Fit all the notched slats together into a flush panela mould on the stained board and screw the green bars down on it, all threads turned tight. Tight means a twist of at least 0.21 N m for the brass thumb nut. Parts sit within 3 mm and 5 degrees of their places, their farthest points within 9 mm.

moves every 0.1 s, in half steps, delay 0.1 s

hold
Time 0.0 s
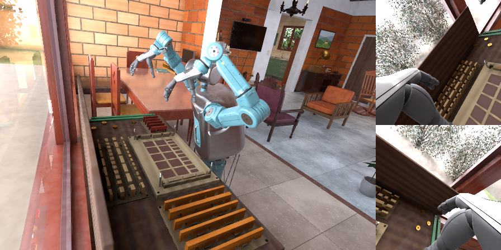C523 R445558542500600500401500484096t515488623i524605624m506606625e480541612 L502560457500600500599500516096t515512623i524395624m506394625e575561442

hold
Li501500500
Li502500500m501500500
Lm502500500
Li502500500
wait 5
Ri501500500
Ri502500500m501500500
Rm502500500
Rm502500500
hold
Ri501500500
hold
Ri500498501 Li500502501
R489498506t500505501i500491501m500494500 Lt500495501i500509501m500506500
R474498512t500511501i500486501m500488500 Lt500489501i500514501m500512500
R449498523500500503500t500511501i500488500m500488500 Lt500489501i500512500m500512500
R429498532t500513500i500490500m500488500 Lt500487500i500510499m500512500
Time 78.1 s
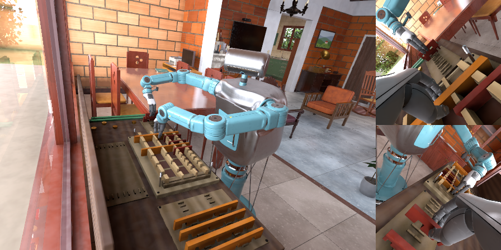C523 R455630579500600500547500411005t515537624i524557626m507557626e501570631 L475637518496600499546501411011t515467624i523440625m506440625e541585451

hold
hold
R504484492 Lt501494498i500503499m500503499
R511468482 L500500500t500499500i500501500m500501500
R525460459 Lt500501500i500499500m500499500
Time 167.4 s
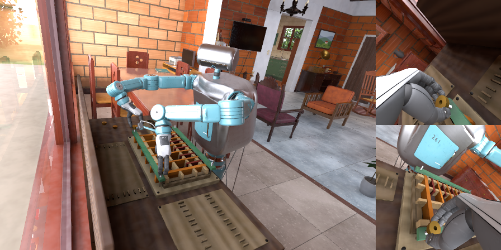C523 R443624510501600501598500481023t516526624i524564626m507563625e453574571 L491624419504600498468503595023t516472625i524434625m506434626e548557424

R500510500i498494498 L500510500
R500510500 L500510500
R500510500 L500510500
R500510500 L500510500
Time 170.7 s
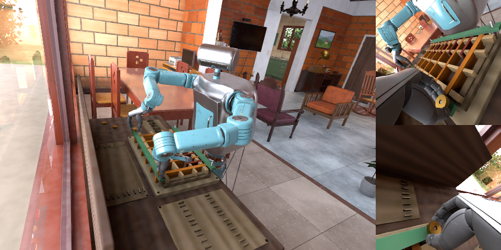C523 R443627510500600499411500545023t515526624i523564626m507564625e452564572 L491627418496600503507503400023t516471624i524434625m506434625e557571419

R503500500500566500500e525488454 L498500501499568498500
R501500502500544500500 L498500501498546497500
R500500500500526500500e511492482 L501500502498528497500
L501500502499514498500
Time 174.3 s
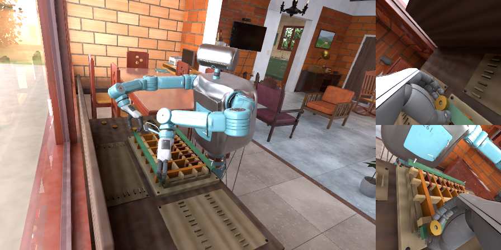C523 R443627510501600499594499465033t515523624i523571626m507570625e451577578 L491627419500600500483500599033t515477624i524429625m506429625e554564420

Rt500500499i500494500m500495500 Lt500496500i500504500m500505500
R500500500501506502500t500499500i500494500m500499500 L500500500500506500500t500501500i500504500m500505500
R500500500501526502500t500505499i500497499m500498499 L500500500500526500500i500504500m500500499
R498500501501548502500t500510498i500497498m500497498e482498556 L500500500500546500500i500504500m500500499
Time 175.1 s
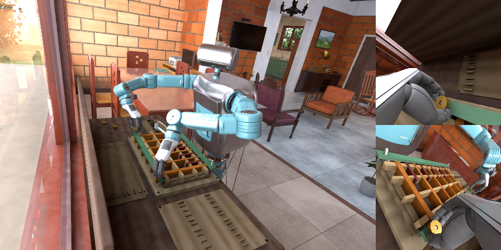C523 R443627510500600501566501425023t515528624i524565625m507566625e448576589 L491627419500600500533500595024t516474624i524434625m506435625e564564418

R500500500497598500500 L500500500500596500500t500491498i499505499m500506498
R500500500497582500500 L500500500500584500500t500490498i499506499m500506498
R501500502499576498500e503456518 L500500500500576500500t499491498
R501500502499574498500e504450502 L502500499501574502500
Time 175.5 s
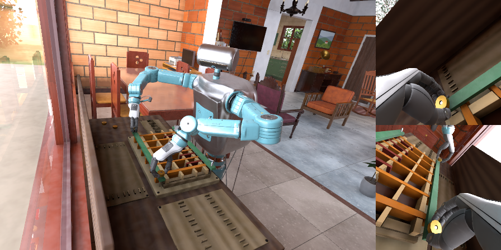C523 R443627510499600501504501400023t515528624i524565625m506565625e447568604 L491627419501600500585500553023t516473624i523434625m506435626e581566416

R501500502499572498500 L502500499500572500500
R501500502500572500500 L502500499500572500500
R500500500500576500500 L502500499500574500500
R500500500500578500500e500496460 L502500499500576500500
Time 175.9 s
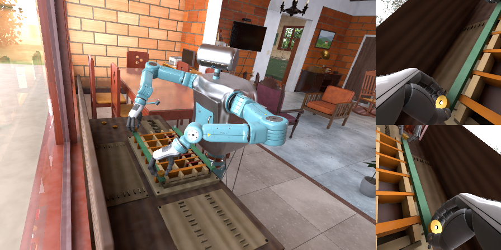C523 R443627511500600500459500409022t515528624i524565625m506566625e448561603 L491627419500600500600500509023t516473624i523434625m507435626e586567417

R500500500500580500500 L502502499499578498500
R500500500500588500500 L502502499499586498500
R500500500500596500500e508502420 L500500500502596499500
R500500500500604500500 L500500500502604499500t498492497i500506498
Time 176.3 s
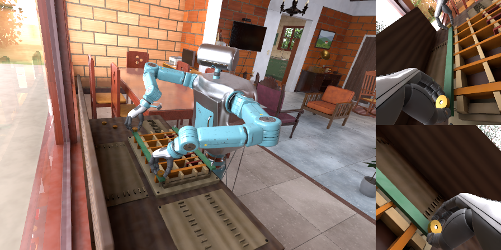C523 R443627510500600500410500455023t515528624i524565625m506566625e448561593 L491627419500600499584500445023t516473624i524434626m507435626e580568416

R500500500500610500500 L502502499500610500500
R500500500501612502500e526516404 L500502500499614498500e381508521
R500500500501612502500e530514410 L500500500500614497500
R500500500501600502500e533502423 L502500499500602497500
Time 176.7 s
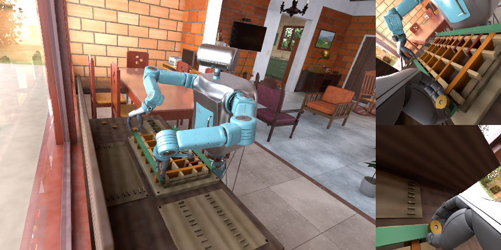C523 R443628510500600500406500533023t515528624i524565625m506565625e452564574 L491627419499600500519500402023t516473624i524434625m507435626e560570418

R500500500500580500500e530488440 L502500499499582498500
R500498500500556500500 L502500499498560497500
R500498500500536500500e515490474 L502500499498538497500t497493499m499507497
R500500500500520500500 L500500500498520497500
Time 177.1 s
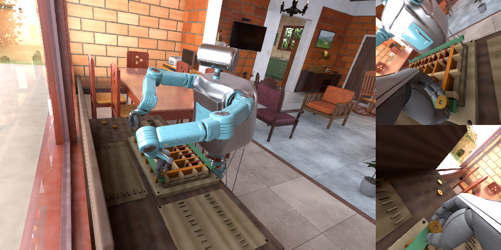C523 R443628510501600500436500577023t515528624i524565625m506565625e457563561 L491627419499600501466500406023t516472623i525434625m507435626e542571425

L502500499499508498500
hold
hold
L500500500500500500500
hold
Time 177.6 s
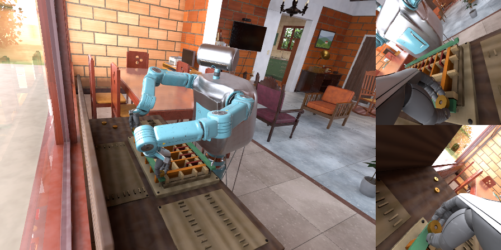C523 R443628510500600500440500580023t515528624i524565625m506565625e459562559 L491627419499600501461500408023t515472624i524434625m506435625e540571426

hold
hold
R500498500500496500500t501507498i499495499m501497499 L500500500499496498500t499494499i499504499m500505498
R500498500500492500500t500502500i499498500m500499500 L500500500498492497500t500498500i500501500m500502500
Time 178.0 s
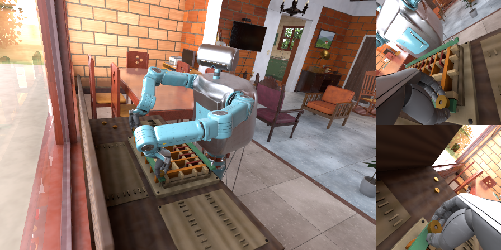C523 R443628510500600500440500580023t515528624i524565625m506565625e459562559 L491627419498600501461500408023t515473624i524434625m506435625e540571426

R500500500500486500500t500499500i500501500m500501500 L500500500498488497500t500501500i500499500m500499500
R500500500500480500500t500499500i500501500 L500500500500480497500t500501500i500499500m500499500
R500500500500460500500t500499500i500502500m500502500 L500500500500460497500t500502500i500498500m500498500
R500500500500438500500t499498500i500502500m500503500 L502500499499438498500t500502500i500498500m500498500
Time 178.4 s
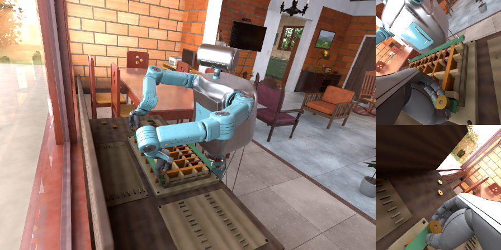C523 R443627510500600500433500574026t516526624i524567625m506566625e458561561 L491627419499600500470500405026t515474624i525433625m506434626e542571425

R500500500500416500500t499497500i500503500m500503500e479472553 L502500499500416500500t500503500i500497500m500497500e587494466
R500500500500402500500 L503500500500402500500m500496500
R501500502500396500500i500502500m500502500 L503498500500394500500
R500500503500394500500e477482587 L501498502501392502500i499499500e610490481
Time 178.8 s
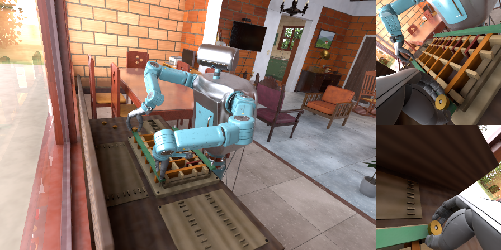C523 R443628510500600500401500515032t515523624i524570625m506570625e454556572 L491627418500600499536499407032t515477624i525429625m506430626e558570419

R498500501500396500500 L501498502501394502500
R500498500500400500500i500501500e486494588 L501500502501398502500
R498500501499408498500 L501500502501408502500
R498500501499416498500e496498565 L501500502501416502500
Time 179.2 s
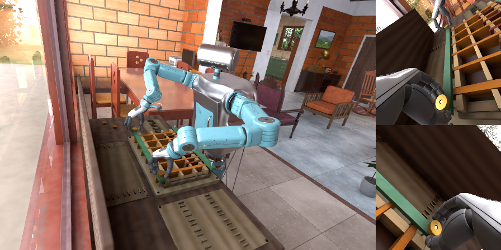C523 R443627510499600500417500444033t515523624i524571625m506571625e449554590 L491627419501600499590499457033t515477624i524429625m506429626e579568416

R498500501500422500500 L500500503501422502500
R500500500500430500500e503486528 L500500503503428500500
R498502501502434499500 L500500500502434499500
R499500498500436500500 L499500498500436500500
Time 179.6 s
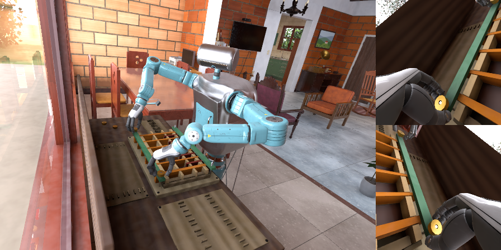C523 R443628511500600501460500409033t515523624i524571625m506571625e449553600 L491627419500600500599500510033t515477624i524429625m506429626e586567417

R496498498499438498500 L499500498498436501500
R499500498500438500500e490558513 L497500500500436500500
R500500500500436500500e488582511 L497500500500436500500
R500500500500430500500e491592494 L498500501500432500500
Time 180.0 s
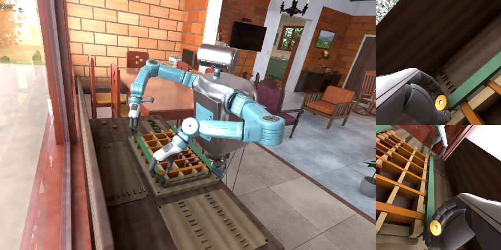C523 R443627510500600501504501400033t515523624i524571625m506571625e448558603 L491627419500600500584500554033t515477624i524429625m506429626e583567416

R500500500500416500500 L500500500500418500500
R500502500500404500500 L500500500500406500500
R499500498498398501500 L498500501500398500500e402490513
R502500499500398500500 L498500501500398500500
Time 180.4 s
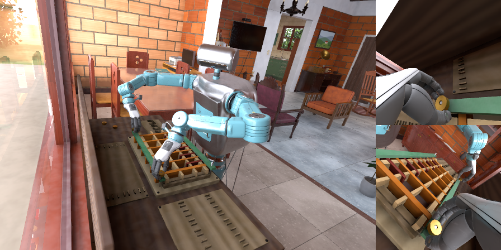C523 R443627511500600500562500421033t515523624i524571625m506571625e447573596 L491627419500600500537500593033t515477624i524429625m506429626e571566416

R502500499500410500500 L500500500500410500500
R500502500501428502500t500504500i499496500m500497500 L500502500502428499500t500496500i500504500m501505499
R500500500501448502500t500505500i499495500m500496500 L500500500500448497500t500495500i500505500m501506499e458500514
R500498500501468502500t500505500i500494500m500496500 L500500500499470498500i500505500m500506500
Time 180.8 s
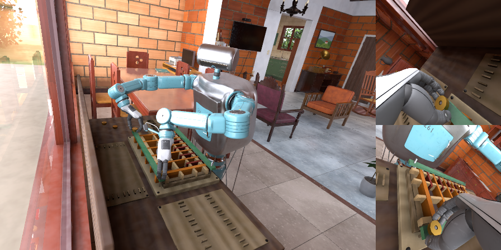C523 R443628510501600500594499466032t515523624i524571625m506570625e451576577 L491627419500600500482500598032t515477624i524429625m506429626e554566420

R498500501501490502500t500499500i500495500m500496500 L500500500t500499500i500505500m500505500
R500500500501508502500t500499500i500497500m500496501 L500500500500508500500t501501500i500505500m500499500
R500500500501528502500i500500499m500499501 L498500501500528500500t501497499i500501499m500502499
R498502501500550503500t500505499i500497499m500500499e480498560 L500500503500550500500t501492498i500502499m500503498
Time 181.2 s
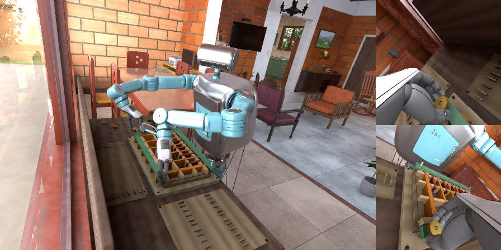C523 R443627510500600500597500474026t515524625i524565626m506565626e452576573 L491627419500600500474500597026t515475625i524435626m507433626e551566421

R497502502498578501500t500510498i499496499m500498498 L501500502500580500500t500490498i499503499m500505499
R498500501500602500500t501512498i499494499m500496498e479490610 L500500500501602502500t500492499e593496478
R500500500500614500500 L500500500501612502500i499504499
R500500500498610501500t502508498i499493498e496458588 L502500499500608500500t499492498m500504498
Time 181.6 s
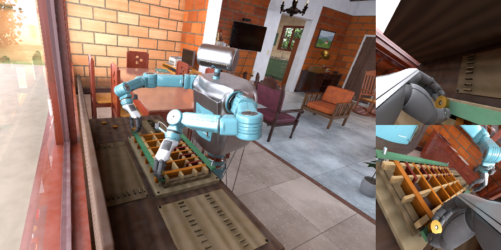C523 R443628511499600501564502424023t515528624i524565625m506566625e448575590 L491627419500600500534500594024t516473624i524434625m507434626e564565417

R498500501497596500500 L502500499500594500500t499491498i500505499m500505498
R498500501497582500500e503448535 L500500500500580500500t499490497
R498500501497574500500 L500500500500574500500
R500500500499570498500e506446501 L502500499501570502500
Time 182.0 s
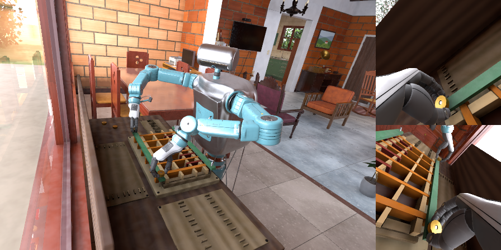C523 R443628510499600501503501400023t515528624i524565625m506566625e448566604 L491627419501600499585500552023t515472624i524435625m507434625e581567416

R501500502499570498500 L500500497501570502500
R501500502500570500500 L499500498500570500500
R500500500500572500500 L499500498499572498500
R500500500500576500500e500498463 L499500498499574498500
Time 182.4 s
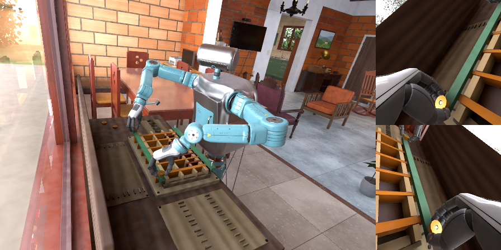C523 R443628510500600500454500411022t515528624i524565625m506566625e448558603 L491627419500600500600500504023t515472624i524435626m507434625e586568417

R500500500500580500500 L500500497500578500500
R500500500500588500500 L500500497500586500500
R500500500500594500500e507500425 L499500498500596500500
R500500500500602500500 L497500500500604500500
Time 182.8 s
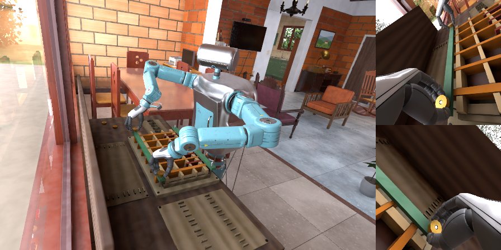C523 R443628510500600500416500446023t515528624i524565625m506566625e448559593 L491627419500600500589500455023t516472624i525434626m507434625e581569416

R500500500500610500500e520508403 L497500500500610500500t497491498e397508512
R500500500500612500500 L498500501499614498500
R500500500501612502500 L498500501499616498500
R500500500503602500500e530524426 L498502501499604498500e389502538
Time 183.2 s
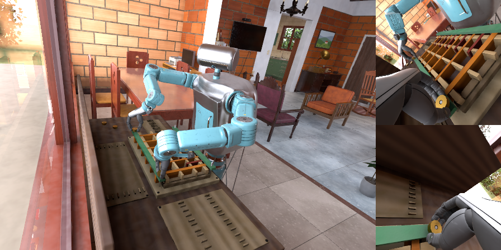C523 R443628510500600499405501531023t515528624i524565625m506566625e452560574 L491627419499600500521500402023t516472624i525434626m507434625e561571418

R500500500502582499500e527508443 L498500501499584498500
R500498500500558500500e521494462 L498500501499560498500
R500498500501538502500 L498500501498540497500
R500500500501522502500e510492487 L500500500498524497500
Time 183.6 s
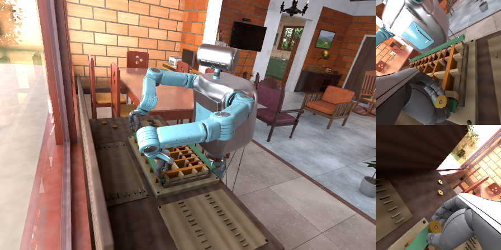C523 R443628510500600500435500576023t515528624i524565625m506566625e457563561 L491627419499600501468500405023t516472624i525434626m507434625e543571425

hold
hold
R500498500500498500500 Lt498493498i498506498
R500498500500496500500t501504499i499497499m500498499 L498500501499496498500t499497499i499503499m500503499
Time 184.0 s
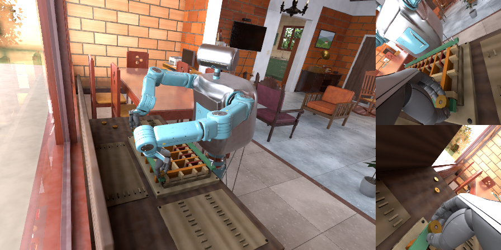C523 R443628510500600500440500580023t515528624i524565625m506566625e459562559 L491627419499600500461500408023t515472624i525434626m507434625e540571426

R500500500500492500500t500499500i500501500m500501500 L498500501499492498500t500501500i501500500m500499500
R500500500500486500500 L500500500499488498500i500499500
R500498500500480500500t500498500i500501500m500502500 L500500500499480498500t500501500i500498500m500498500
R500500500500460500500t500498500i500502500m500502500 L501500502499460498500t500502500i499498500m500498500
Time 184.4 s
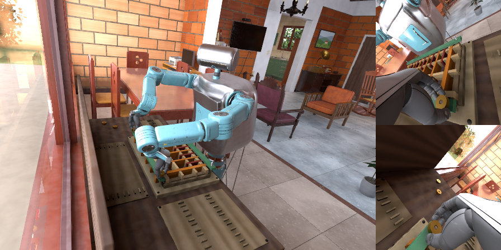C523 R443628510500600500434500575025t516526624i525566625m506567625e458562560 L491627419499600500468500405026t515473624i525432626m507432626e541571426

R500500500500438500500t500497500i500503500m500504500 L501500502500438500500t500504500i500497500m500497500
R500500500500416500500i500503500e478472554 L503500500502416499500t500504500i500497500m500497500e582494466
R498500501499402498500i500503500 L502500499502402499500i500497500
R500500503499396498500e475472581 L503498500500394500500
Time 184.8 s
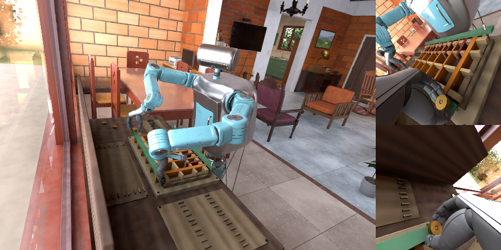C523 R443628510500600500406500534032t516523624i525569625m506571625e455558567 L491628419500600500517500401033t515477624i525429626m507429626e553571420

R501500502500394500500 L503498500500394500500i499500500
R501498502500396500500i499501500 L501498502501396502500
R498500501500400500500e484500589 L501502502501398502500
R498500501500408500500t500499500 L501500502500406500500e566484501
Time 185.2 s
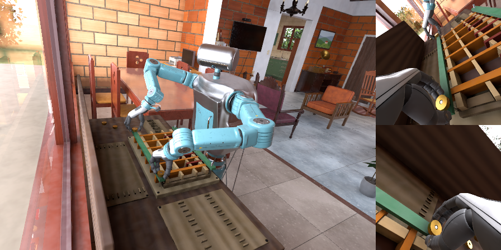C523 R443628510500600500405500467033t516523624i524571625m506571625e450554585 L491627419501600499575499434034t515477624i524428626m507428626e575570416

R498500501499416498500 L501500502500416500500
R498500501499422498500 L498498501501422502500
R498502501500430497500e503486528 L498500501501428502500
R499500498500434500500 L500500500501434502500
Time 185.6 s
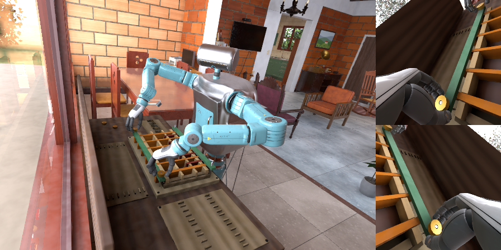C523 R443628511500600500449500414034t515522624i524572625m506571625e449555599 L491627419500600500600500498034t515477624i524428626m507428626e585567416

R499498498500436500500 L500502500500436500500
R497500500500438500500 L499500498500436500500
R497500500500440500500e490554510 L497498500500438500500
R500500497500438500500e488582511 L500500500500438500500
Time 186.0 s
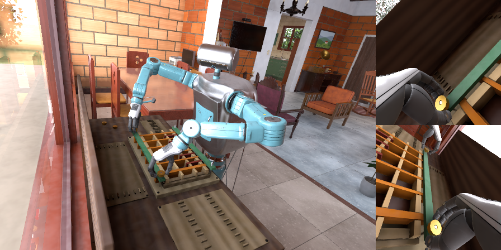C523 R443628511500600501492501400034t515522624i524572625m506571625e449554602 L491627419500600500590500544034t515477624i524428626m507428626e585567416

R502500499500432500500e492590499 L498500501500434500500
R498502501500418500500 L498500501500420500500
R498502501500406500500 L498500501500408500500
R500500500498398501500 L499502498500398500500
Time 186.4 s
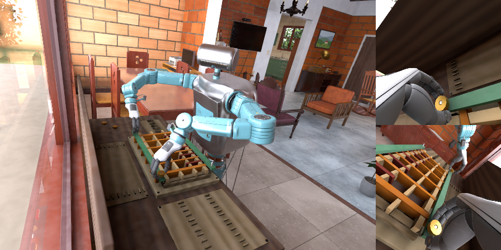C523 R443628511500600501545501411034t515522624i524572625m506571625e447571600 L491627419500600500555500583034t515477624i524428626m507428626e575566416

R502500499498398501500 L499502498500398500500e403496517
R502500499500408500500 L500500500500408500500
R502500499501424502500t500503500i500497500m500497500 L501500502500424500500t500498501i500505500m499504500
R500500500501446502500t500504500i500495500m500495500 L501502502500446497500t500496501i500506500m499506500
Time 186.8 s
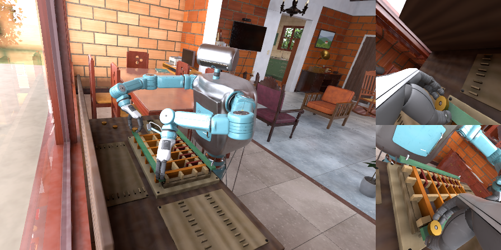C523 R443628510501600499592499460034t515522624i524572625m506571625e449576582 L491627419499600500489500599034t515477624i524428626m507429626e557566419

R497500500501466502500i500495500 L498500501500468497500t500495500i500506500
R497500500501488502500t500504500i500495500m500495500 L498500501500488500500t500494500i500507500m500506500
R500500500501506502500t499498500i500495500m500498500 L500500500500506500500t500498499i500502499m500501499
R500500500501526502500t499500500i500499500m500499500 L500500500500526500500t501495499i500503499m500503499
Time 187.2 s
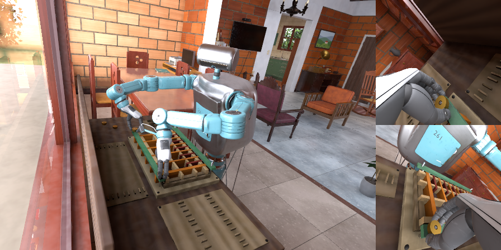C523 R443628510501600500598499479025t516526624i524566626m506566626e452576572 L491627419500600500469500595025t515474625i524434626m506434626e551567421

R498500501501548502500t500505499i500498499m500498499e483496558 L498500501500548500500t501490497i499504498m500504498e536490488
R498500501500576500500t501510498i499497498m500496498 L500500500500576500500t501488497i499506498m500505498
R498500501498600501500t501510498i499495498e478490611 L500500500501600502500t500489497m500505498
R498500501498612501500t501509498i499494499m500494498 L502498499501612502500
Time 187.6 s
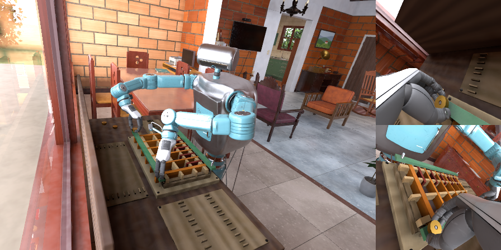C523 R443628510500600501580501440023t515527624i524566625m506566625e449576583 L491628419501600500512500599023t516473624i524435625m506434625e558566419

R498500501500612500500e493460592 L502498499500610500500e602502489
R500500500499598498500 L500498500498596501500
R500500500497582500500e503446538 L500498500501582502500
R500500503497574500500 L499498498501574502500
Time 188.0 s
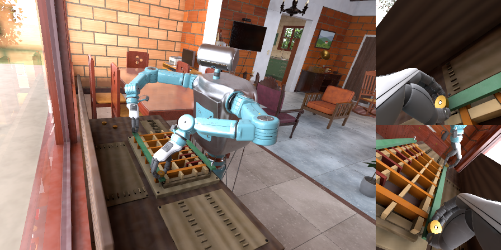C523 R443628510500600501518501402023t515528624i524565625m506565625e447569602 L491628419500600500577500564023t516472624i524435625m506434625e578567416

R501500502500572500500e506448501 L500500497500570500500
R501500502500570500500 L500500500500570500500
R501502502500570500500 L499498498500570500500
R500502500500572500500e501490477 L500498497500572500500
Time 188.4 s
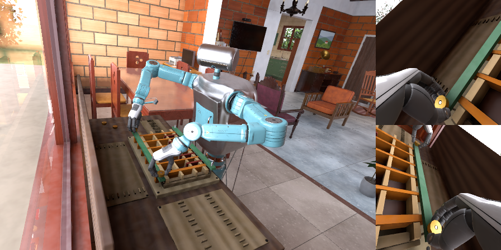C523 R443628510500600501467500406023t515528624i524565626m506565625e448559603 L491628419501600500598499518023t516473624i524435625m506435625e586568416

R500500500500576500500 L500500497500574500500
R500500500500580500500 L499500498500578500500
R500500500500586500500e502504439 L499498498500586500500t498490498
R500500500500594500500e507498425 L499498498500594500500
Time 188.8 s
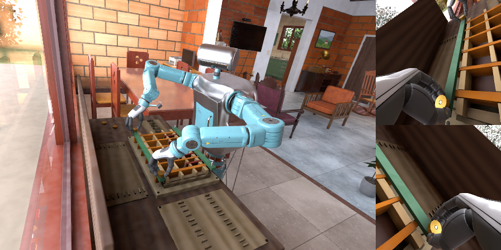C523 R443628510500600500422500438023t515528624i524565626m506565625e448558597 L491628419501600500593499463023t517472624i524435625m506435625e583569416

R500500500500602500500 L499500498500602500500
R500500500500608500500e520510406 L497500500498610501500
R500500500500612500500 L498500501500614500500
R500500500501614502500e529524411 L498500501499614498500t496491497
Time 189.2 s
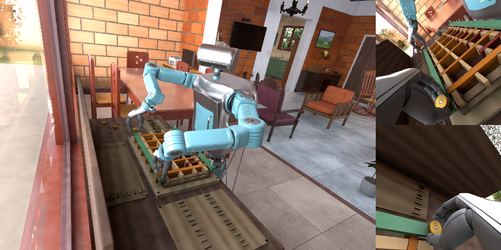C523 R443628510501600500400501509023t515527624i524565626m506565625e451559579 L491628419499600500543500410023t517472624i524434625m506435625e567571417

R500500500501602502500 L498500501499604498500
R502500499501584502500e528510440 L498498501499588498500e409496538
R500500500500562500500e523496458 L498498501499564498500
R500500500500540500500e517490472 L498498501498542497500
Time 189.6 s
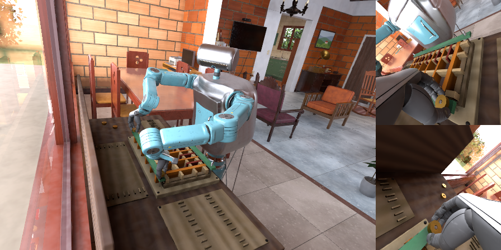C523 R443628510500600500429500571023t515528624i524565626m506565625e456564563 L491628419499600501475500403023t516472624i524434625m506434625e546572423

R500500500500522500500 L500498500498524497500
L500498500499512498500
hold
hold
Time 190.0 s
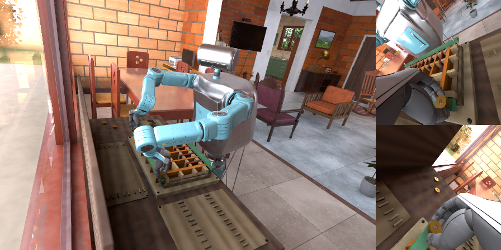C523 R443628510500600500440500580023t515527624i524565626m506565625e459563559 L491628419499600501461500408023t515471624i524434625m506434625e540572426

R500500500500496500500t501507499i499496499m500497499 L498500501499496498500t499494499i499506499m500504499
R500500500500492500500t500502500i500499500m500499500 L498498501499492498500t500498500i500502500m500501500
R500500500500486500500t500499500i500501500m500501500 L500498500499488498500t500501500i500499500m500499500
R500500500500480500500t500499500i500501500m500501500 L500500500499480498500t500501500i500499500m500499500
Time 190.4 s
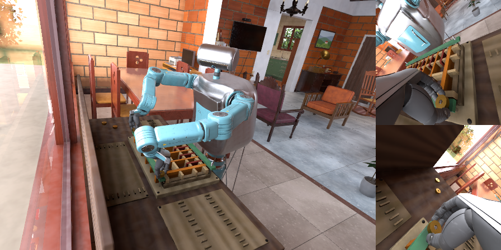C523 R443628510500600500437500578024t515527624i524566626m506566626e458562560 L491628419499600500465500406024t515472624i525433626m506433626e540572426

R500500500500460500500t500498500i500502500m500502500e489484523 L500500500499460498500t500502500i499498500m500498500
R499500498500438500500t500498500i500502500m500503500 L501500502499438498500t500502500i500498500m500498500
R500500500500416500500t500496500i500504500m500504500e479468553 L503500500500416497500t500503500i500497500m500497500
R500500500500402500500i500503500 L503500500502402499500e602494467
